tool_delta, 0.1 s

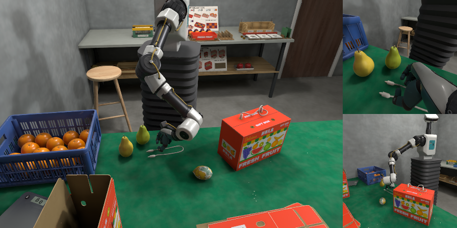R -65 748 860, -51 85 -12, -24 0 97, 13, tips 18 27 107, 17 67 108, 6 43 74, -10 40 66, -22 39 60. Base. Camera 781, 0 55 84, 100 0 0

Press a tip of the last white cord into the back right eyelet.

R497505525500501500501t500500500i500500500m500500499r500500500l500500500
